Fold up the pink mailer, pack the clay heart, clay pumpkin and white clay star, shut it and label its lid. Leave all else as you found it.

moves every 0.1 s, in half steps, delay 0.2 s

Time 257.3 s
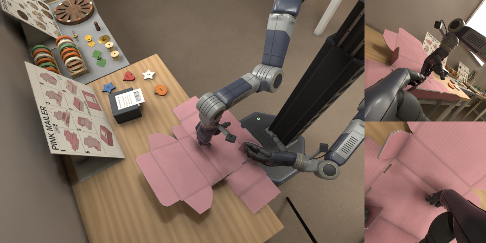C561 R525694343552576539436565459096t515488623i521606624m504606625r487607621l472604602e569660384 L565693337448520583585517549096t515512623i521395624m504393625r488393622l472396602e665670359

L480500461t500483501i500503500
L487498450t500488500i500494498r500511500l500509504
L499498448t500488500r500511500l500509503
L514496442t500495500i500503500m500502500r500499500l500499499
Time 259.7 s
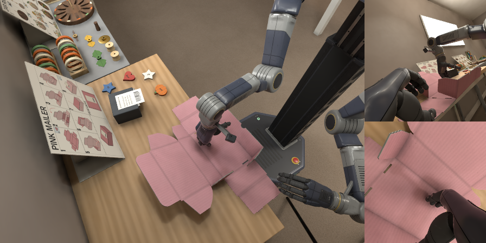C561 R526694343552576539436565459096t515488623i521606624m504606625r487607621l472604602e569660384 L581692299431557545562578497042t515482625i521425625m504425625r488424622l472422609e636678346

L497550495476500511500
Ri500510496 L478550489484500507500
L456538482489500504500
L445518478
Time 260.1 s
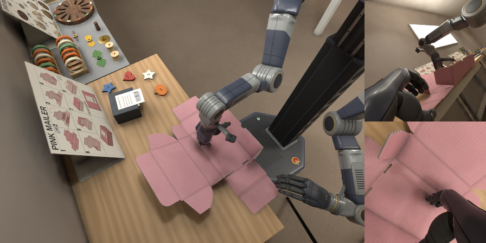C561 R526694343552576539436565459096t515488623i521606624m504606625r487607621l472604602e569660384 L580701298425557534554582480042t515482625i521425625m504425625r488424622l472422609e634678345

L448496481498502499500
Ri500508496 L465462489498504499500
Rm502517497 L483430499498508496500
Ri501508497 L483418512496514492500
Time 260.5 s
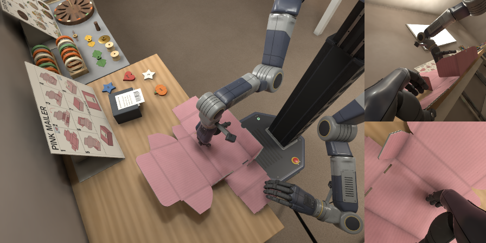C561 R526694343552576539436565458096t515488623i521607624m504606625r487607621l472604602e569660384 L571703294425557533552582477042t515482625i521425625m504425625r488424622l472422609e628678339

Ri500505499 L473420524495522491500
Ri500504499 L465428533494528492500e466494482
Ri500506497 L461434538495532493500t500498499e464492478
L458442545496534492500e476494475
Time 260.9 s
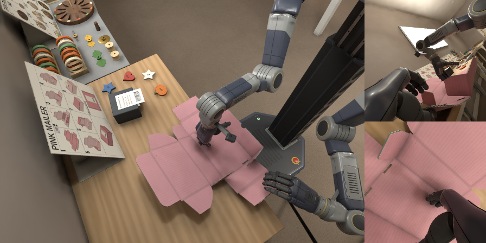C561 R526694343552576539436565459096t515488623i521607624m504606625r487607621l472604602e569660384 L566687296432562539554579469043t515483625i521425625m504425625r488424622l472422609e626678338

L454452553495532493500t500497499e487496479
Ri500504499 L448460563494528495500
Ri500502500m502519496 L447466568495524496500t500497500
Ri499500500 L466480545498520496500
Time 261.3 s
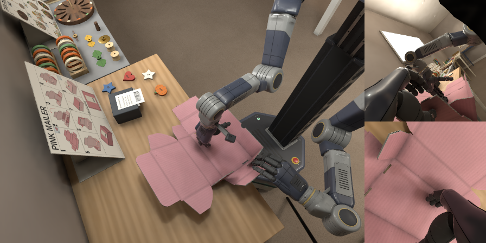C561 R525694343552576539436565459096t515488623i521606623m504605626r487607621l472604602e569660384 L557673308448568552547573451043t515483624i521425625m504425625r488424622l472422609e620676334

L491494511500514500500e493496484
L515506476e517500467
Ri499499500m502520495 L532516451503502503500e536500452
Ri499497501m502521495 L535516451504500501500t499499500e538500456
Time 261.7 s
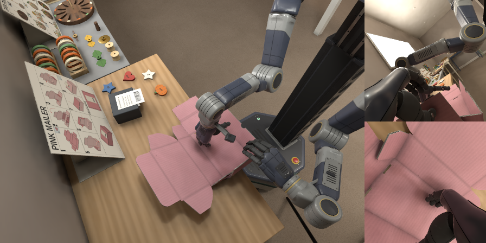C561 R525695343552576538436565458096t515488623i522605624m504604626r487607621l472604602e569660384 L552670315457570557541572444041t515481624i521425625m504425625r488424622l472422609e617675331

Ri499495501 L519510474e523500478
Ri499494502m502522495
Ri499492502
Ri500500501m501523495
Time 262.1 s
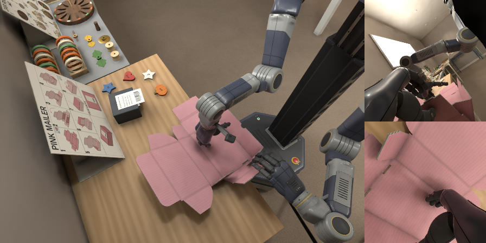C561 R525695343552576538436565459096t515488623i521605624m504604626r487607621l472604602e569660384 L558672307456568559541573445041t515481624i521425625m504425625r488424622l472422609e623675323

Ri500505499
Ri501506499 Lt500500501
Ri501506498m500523495 L499498504
Ri501506498
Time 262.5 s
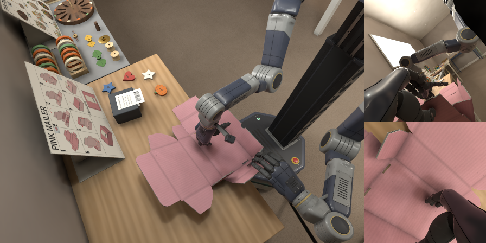C561 R525695343552576539436565459096t515488623i520601626m505604625r487607621l472604602e569660383 L558672307456568559541573445041t515481624i521425625m504425625r488424622l472422609e624675323

Ri501506498 Lt501500500
Ri501507497
Lt501500499
Ri501508497m499521496
hold
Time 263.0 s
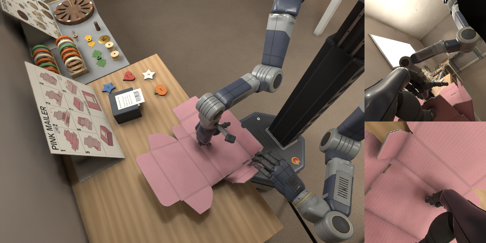C561 R525695343552576539436565459096t515488623i520602625m505605624r487607621l472604602e569660384 L558672307456568558541573445042t515482625i521425625m504425625r488424622l472422609e624675324

Ri501509497
Ri502509496 L505508494502498501500t500509500i500492500m500491500r500492500l500492500
Ri502509496 L516522477502496501500t501520499i500483500m500483500r500483500l501488499e518500491
Ri502509496m499520496 L525524463500494500500t501529498i500477500m500477500r500478500l500483496e528498479
Ri502509497 L528514456498492499500t501525498i500478499m500478500r500480499l500486495e530496473
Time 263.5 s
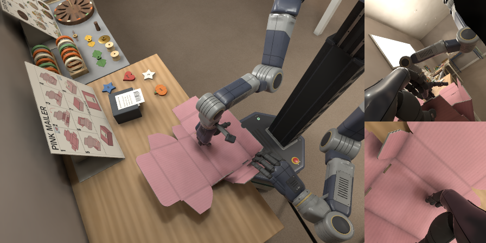C561 R525695343552576539436565459096t515488623i520604625m504606625r487607621l472604602e569660383 L558673307456568559541573446046t515484624i521423625m504423625r488422622l472419610e624675324

L528504456495490496500t500512499m500485500l499488495e527496476
Rm499520497 L524496458491486492500r500492499l499492496e522496482
Ri503508497m499519497 L516486474487482487500e520500498
L504476498486478483500l500498499
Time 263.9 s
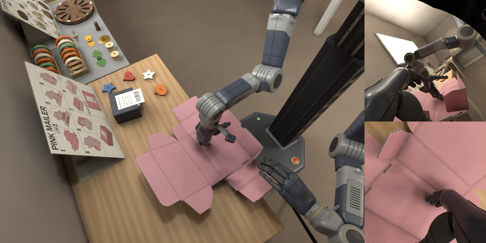C561 R525695343552576539436565459096t515488623i520604624m504606624r487607621l472604602e569660384 L564676299453568556544573448096t516513623i521397625m504398626r488399622l472402605e630675319

Ri503507497 L495466519486476483500
L489454532486476483500
Ri503505498 L494460536487474481500
Ri502504499 L503478531490474481500
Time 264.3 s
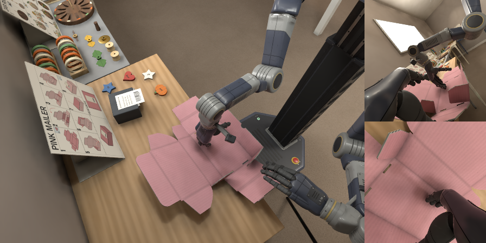C561 R525695343552576539436565459096t515488623i520604624m504605625r487607621l472604602e569660384 L567672294453578542559563449096t516513623i521395624m504394626r488394621l472396602e633676321

Ri502502500 L507492526492474478500
Ri502500501m498520497 L507498526493474476500
Ri502498501 L504500529492474478500
Ri501497501 L503500531492474478500
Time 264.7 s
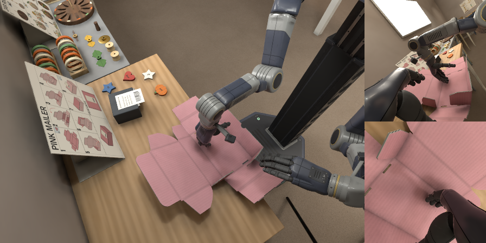C561 R525695343552576539436565459096t515488623i521604624m504605625r487607621l472604602e569660384 L567666300459588525576548457096t516513623i521395624m504394626r488393621l472396602e634677329

Ri501496501m498521496 L500500531494474479500
Ri500499501 L499502533494474479500
Ri499504499 L498502534493476476500
Ri499505498m499522495 L495502535493476476500
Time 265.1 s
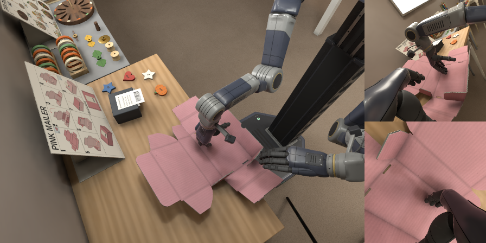C561 R525695343552576539436565459096t515488623i522601625m504604625r487607621l472604602e569660383 L568666306471595513591532472096t516513623i521395624m504394626r488393621l472396602e636678336

Ri499505498 L491502534492474478500
Rm499523495 L489504535494472479500
L485504537498472480500
Ri500506498 L481506539502472481500
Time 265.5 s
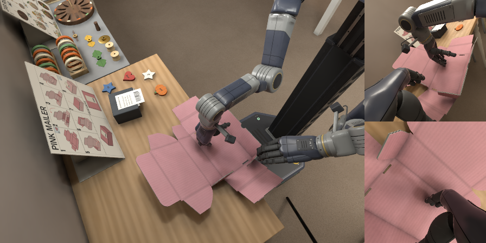C561 R525695343552576539436565459096t515488623i521601626m504604625r487607621l472604602e569660383 L568667313486599504598514490096t516513623i521395624m504394626r488393621l472396602e636678338

Ri500507498m500522496 L475510539505472481500
L471514541505470481500
Ri500507497 L467518543504470483500
L466522542504470483500
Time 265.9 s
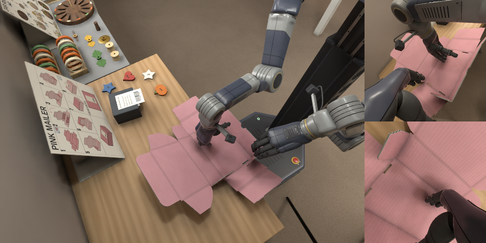C561 R525695343552576539437565459096t515488623i521603625m503605625r487607621l472604602e569660383 L566668321501600502599499511096t516513623i521395624m504394626r488393621l472396602e633678333

L465526539505470481500
L465530536505470481500
Ri500507498 L469538532505472484500
Rm501521496 L476548527503476490500
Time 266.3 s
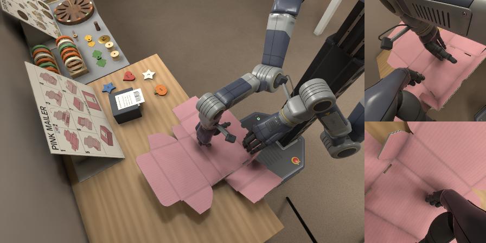C561 R525695343552576539437565459096t515488623i521604624m503605625r487607621l472604602e569660384 L559673331516598508592483536096t516513623i521395624m504394626r488393621l472396602e624676326

Ri499507498 L482564522501480496500
Ri499508497 L486584517498486499500
Ri499508496 L491586511499492502500
Ri499509496 L496568505499496502500
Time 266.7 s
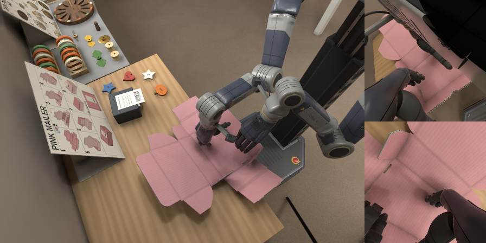C561 R525695343552576539437565459096t515488623i521604625m504605625r487607621l472604602e569660384 L553684337522597514581474552096t516513623i521395624m504394626r488393621l472396602e622676327

L497540500
Ri499509496 L497516500
L493504496501500498500
Ri499510496 L482500488503500497500
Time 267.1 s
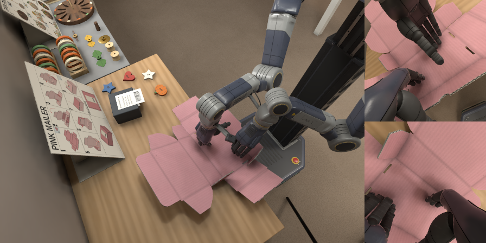C561 R525695343552576539437565459096t515488623i521604625m504605625r487607621l472604602e569660384 L552698339522597514579474556096t516513623i521395624m504394626r488393621l472396602e630678333

Rm501520496 L471498482504500495500
L468496479504500495500
L470498480504500495500
L470500480504500495500t499498501
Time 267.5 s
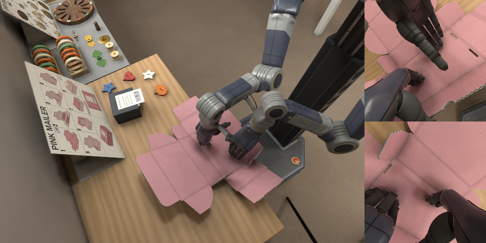C561 R525694343552576539437565459096t515488623i521605624m504606625r487607621l472604602e569660384 L549699336524596515578472555096t516513623i521395624m504394626r488393621l472396602e626677330

Ri500509495 L479506485504500495500
L494518495503500497500t500495502
Re489504507 L502520501500500497500t500493503
R510534513m501519497e478510518 L503516503m500499500
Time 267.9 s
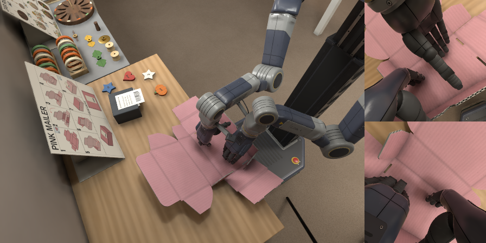C561 R526694343552576539437565458096t515488623i521606624m504606625r487607621l472604602e569660384 L544698333527595518578468554096t515516622i521395624m504394626r488393621l472396602e619675326

Rm501518497e468514526 Lt500492503
Re466514529 L502516501503500497500t501490504
Re466510529 Lt501490503
Re466508529
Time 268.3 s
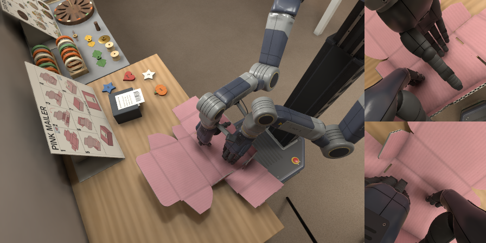C561 R526695343552576539436565459096t515488623i521606624m504606625r487607621l472604602e566661387 L544699333527595518578468554096t514516621i521395624m504393625r488393621l472396602e619675326

Re467508527 Lt501490503
Re468506526 Lm500501500
Rm501517498e468502526 Lt502489504
Re467500527 Lt502489503
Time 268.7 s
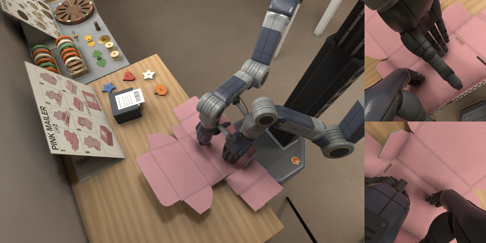C561 R526695344552576539436565458096t515488623i521606624m504606625r487607621l472604602e559663392 L544699333527595518578467554096t514515621i521395624m504393625r488393621l472396602e620675326

Re468500526
Re468498523 Lt501494501m500501501
R510524513e472494518 L503518503
R507504511i499510495e479490504 L507526504502500494500t500499501m500500502
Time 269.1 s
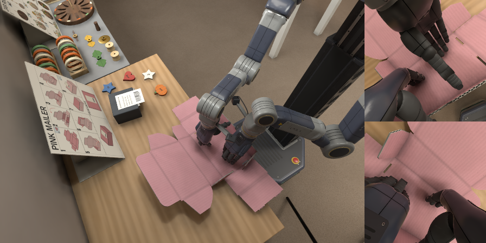C561 R525695343552576539436565458096t515488623i521605624m504606625r487607621l472604602e552663398 L544699333527595518578468554096t516508624i521395624m504394624r488393621l472396602e620675326

R500484516m499517497e484490497 L511532506505500491500t500500501
R486474533500502490500i500499501m498513497e468494526 L512532507t500499501
R471470554492504494500i501496502m497508497e444494568 Lm500499502
R462476578491504495500m499492502e441494594 Lm499498503
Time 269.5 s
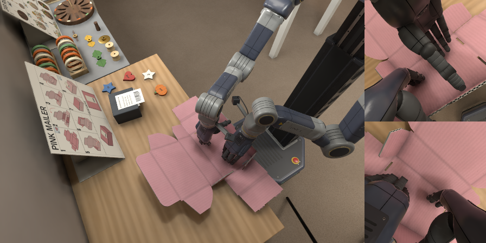C561 R526692345555573541439568460096t515488623i520611622m506616625r487607621l472604602e547662400 L543699333526595517578469554096t515512623i521395624m504395624r488393621l472396602e620676327

R463482586488504495500i500497501m500487503e463504596
R471488577478508495500m500487502e501520584 Lt501494502
R477490566471510497500m500492500 Lt501494502m500497502
R479494560468510497500m500496500
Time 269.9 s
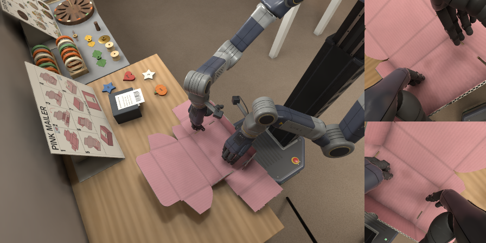C561 R519687360558575534439567457096t515488623i521607624m504615625r487607621l472604602e537662418 L543699333525595517578470555096t515513623i521395624m503395625r488393621l472396602e621676327

R483498556466508498500 Lm501496502
R484500551466510498500 Lt502493502
R486500548467510496500
R489502545467510496500
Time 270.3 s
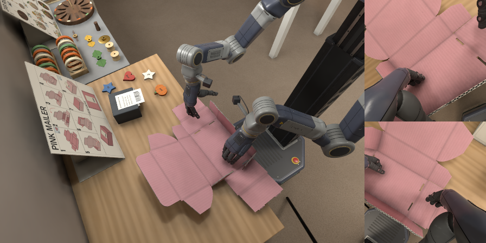C561 R514685373561579510437556446096t515488623i521606624m504607625r487607621l472604602e545669431 L543699333525595516578470555096t514513623i521395624m504395625r488393621l472396602e621676327

R494504539467510499500 Lm500495501
R499506533467510499500 Lt501497501
R503508528466510498500
R507512524466510498500 Lt501498501m500494501
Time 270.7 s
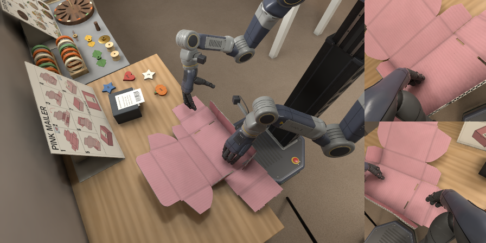C561 R512685383562577484433541438096t515488623i521606624m504607625r487607621l472604602e557674436 L543699333525596516578471555096t515510624i521395624m504395626r488393621l472396602e621676327

R512514520467510496500
R518514520467510496500 Lt501497501m501494501
R520514519466510498500
R522514518466510498500 Lm501494501
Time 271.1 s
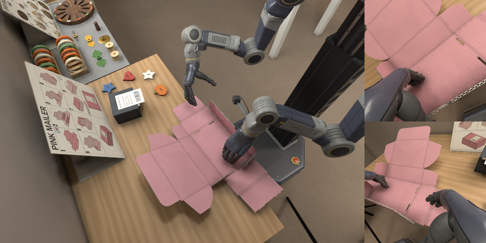C561 R514687388561569460428525435096t515488623i521606624m504607625r487607621l472604602e570677436 L544699333525596516578471555096t515512623i521395624m504395625r488393621l472396602e621676327

R522514518467510496500
R523516519467510496500 Lt501497501
R526516519467510499500 Lm500493500
R526516519466510498500
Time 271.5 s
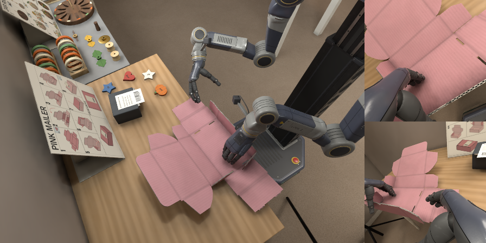C561 R518689392558554439424509436096t515488623i521606624m504607625r487607621l472604602e582678432 L544699333525596516578471555096t515511623i521395624m504395625r488393621l472396602e621676327

R527518517466510498500
R529518516466510498500
R535516508471508497500 Lm501493501
R549514488481504498500
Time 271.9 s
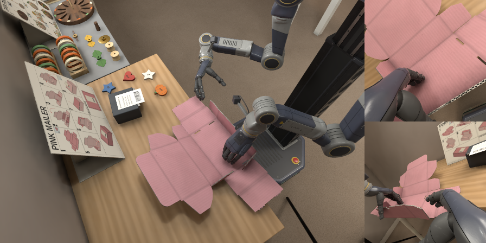C561 R524692396552535422419494442096t515488623i521606624m504607625r487607621l472604602e590678428 L544699333525596516578471555096t515512623i521395624m504394625r488393621l472396602e621676327

R547510477491502498500
R527504483
hold
Lm500492501
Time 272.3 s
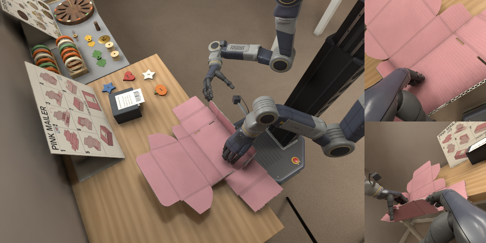C561 R534694394549521415416486448096t515488623i521606624m504607625r487607621l472604602e599676423 L544699333525596516578471555096t515512623i521395624m504394625r488393621l472396602e621676327

hold
hold
hold
R497504495
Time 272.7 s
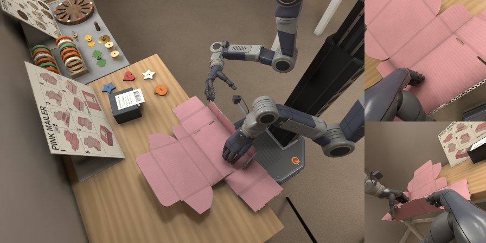C561 R535694394549521415416486448096t515488623i521606624m504607625r487607621l472604602e600676423 L544699333524596516578471555096t515512623i521395624m504394626r488393621l472396602e621676327

Lm500492500
hold
Lm500491500
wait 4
Lt500498500m501491499
hold
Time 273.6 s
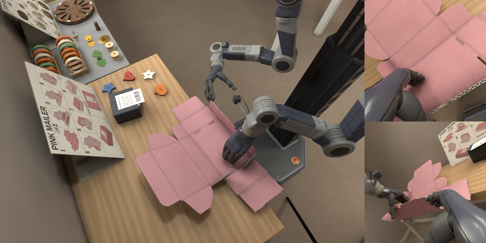C561 R535694393549521416416486448096t515488623i521606624m504607625r487607621l472604602e600676423 L544699333524596516578471555096t515511623i521395624m504394625r488393621l472396602e621676327

hold
hold
hold
hold
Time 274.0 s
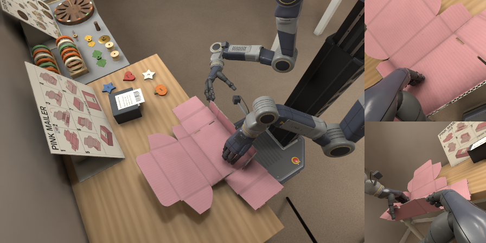C561 R535694393549521416416486448096t515488623i521606624m504607625r487607621l472604602e600676423 L544699333524596516578471555096t515510623i521395624m504394624r488393621l472396602e621676327

Lt500498501m500490501
Lt500498500
hold
Lt501498500
Lt501498500
hold
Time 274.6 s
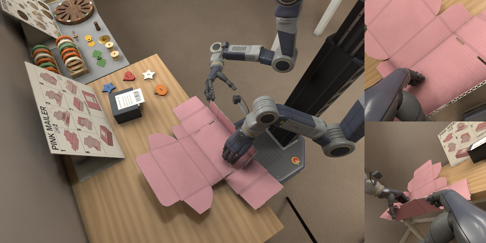C561 R535694393549521416416486448096t515488623i521606624m504607625r487607621l472604602e600676423 L544699333524596516578471555096t515509623i521395624m504394625r488393621l472396602e621676327

Lm500489500
hold
hold
Lt500500501m501488500
hold
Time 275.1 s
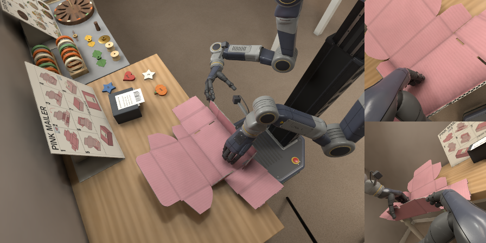C561 R535694393549521416416486448096t515488623i521606624m504607625r487607621l472604602e600676423 L544699333524596516578471555096t516507623i521395624m504394625r488393621l472396602e621676327

Lm501488499
Lt500498500
Lt500499500
R500500482
R505500463 Lt499500500
R492502460499498502500
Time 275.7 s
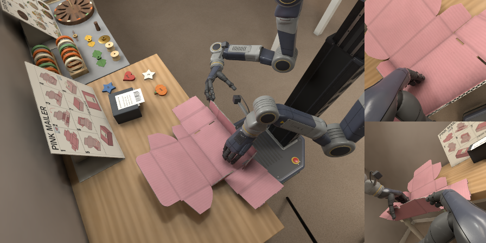C561 R535694393549521415416486448096t515488623i521606624m504607625r487607621l472604602e600676423 L544699333524596516578471555096t516508623i521395624m504394625r488393621l472396602e622676327

R467504468496496505500
R459502469496494505500
R462500461499494502500
R476500454502494501500
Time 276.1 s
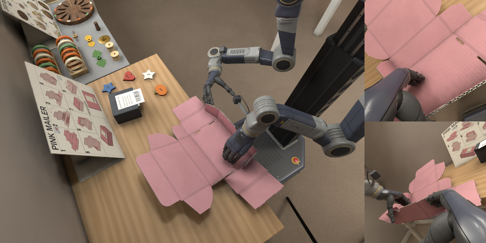C561 R531694386551520416418483446096t515488623i521606624m504605625r487607621l472604602e599676424 L544699333524596516578471555096t515508623i521395624m504393625r488393621l472396602e622676327

R489500450502494501500
R502500450500494500500
R512500453500496500500m501502500
R524502458500496500500 Lt501499500
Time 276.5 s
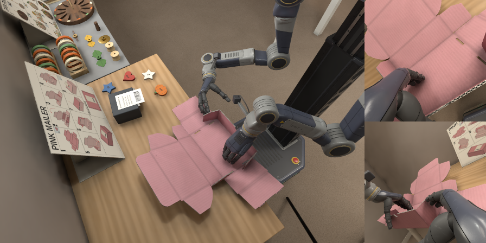C561 R528694376555521419421482441096t515488623i521606624m504605625r487607621l472604602e594677428 L544699333524596516578471555096t515508623i521395624m504394625r488393621l472396602e622676327

R534502465500494500500 Lm500488499
R540502476501494498500i501500500
R544502487501494498500m499500500
R532502493
